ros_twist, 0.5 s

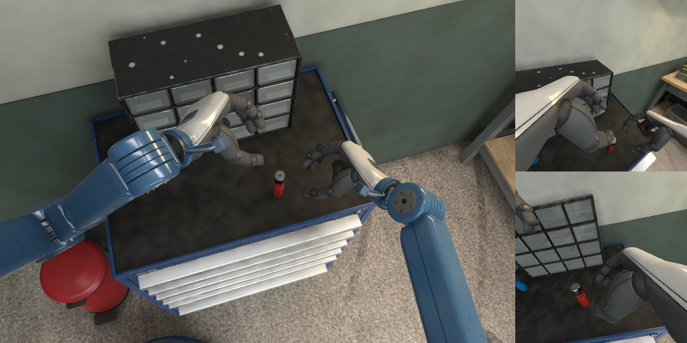R 754 111 1068, -45 51 -73, 76 65 -3, 48, tips 21 32 176, 33 101 178, 9 101 178, -14 57 94, -31 55 85. L 659 205 1240, 48 -40 -79, -66 -76 -2, 54, tips 22 -28 176, 34 -104 178, 10 -104 178, -14 -57 94, -31 -56 84. Camera 380 -92 1968, 29 30 -91, 72 -69 0

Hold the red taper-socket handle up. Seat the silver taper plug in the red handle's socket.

right_twist: {linear: {x: 0.003, y: -0.001, z: 0.002}, angular: {x: 0.00, y: 0.00, z: 0.00}}
right_gripper: {position: 0.048}
right_thumb: {thumb_x: 0.000, thumb_y: 0.000, thumb_z: 0.000}
right_index: {index_x: 0.000, index_y: 0.000, index_z: 0.000}
right_middle: {middle_x: 0.000, middle_y: 0.000, middle_z: 0.000}
right_ring: {ring_x: 0.000, ring_y: 0.000, ring_z: 0.000}
right_little: {little_x: 0.000, little_y: 0.000, little_z: 0.000}
left_twist: {linear: {x: 0.000, y: 0.000, z: 0.000}, angular: {x: 0.00, y: 0.00, z: 0.00}}
left_gripper: {position: 0.054}
left_thumb: {thumb_x: 0.000, thumb_y: 0.000, thumb_z: 0.000}
left_index: {index_x: 0.000, index_y: 0.000, index_z: 0.000}
left_middle: {middle_x: 0.000, middle_y: 0.000, middle_z: 0.000}
left_ring: {ring_x: 0.000, ring_y: 0.000, ring_z: 0.000}
left_little: {little_x: 0.000, little_y: 0.000, little_z: 0.000}
